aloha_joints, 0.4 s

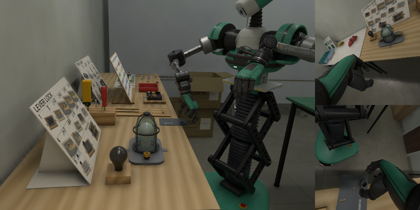R joints 62 35 -80 95 78 -74 -60, 415 -76 37, 17 -29 -94, -41 85 -34, 57, tips 15 11 124, 23 82 125, 6 83 125, -10 40 66, -22 39 60. L joints 58 75 -51 127 58 -75 50, 459 258 240, 0 0 -100, -100 0 0, 15, tips 15 -26 125, 15 -68 126, 6 -43 74, -10 -40 66, -21 -39 59. Torso joints 309. Base. Camera 1264 777 488, -58 -75 -31, -80 60 4
[1.004, 1.304, -0.882, 2.215, 1.004, -1.300, 0.875, 0.16, 0.015, -0.026, 0.125, 0.015, -0.068, 0.126, 0.006, -0.043, 0.074, -0.010, -0.040, 0.066, -0.021, -0.039, 0.059, 1.084, 0.614, -1.389, 1.660, 1.368, -1.291, -1.053, 0.59, 0.015, 0.011, 0.124, 0.023, 0.082, 0.125, 0.006, 0.083, 0.125, -0.010, 0.040, 0.066, -0.022, 0.039, 0.060, 0.309, 0.000, 0.000, 0.000]

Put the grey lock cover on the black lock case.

[1.004, 1.306, -0.882, 2.216, 1.005, -1.300, 0.875, 0.16, 0.015, -0.026, 0.125, 0.015, -0.069, 0.126, 0.006, -0.044, 0.074, -0.010, -0.041, 0.066, -0.021, -0.040, 0.059, 1.042, 0.632, -1.313, 1.567, 1.519, -1.255, -1.164, 0.59, 0.015, 0.011, 0.124, 0.023, 0.082, 0.125, 0.006, 0.083, 0.125, -0.010, 0.040, 0.065, -0.022, 0.039, 0.060, 0.309, 0.000, 0.000, 0.000]
